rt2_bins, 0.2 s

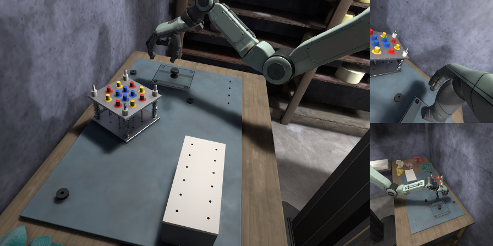R 738 -240 1032, 7 1 -100, 99 8 7, 61, tips 19 18 149, 31 99 150, 8 97 149, -13 49 79. Base. Camera 547 664 1493, 5 -75 -66, -98 -17 12

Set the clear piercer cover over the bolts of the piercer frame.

0 110 97 120 128 128 118 133 128 127 128 128 125 128 128 128 128 128 128 128 128 128 128
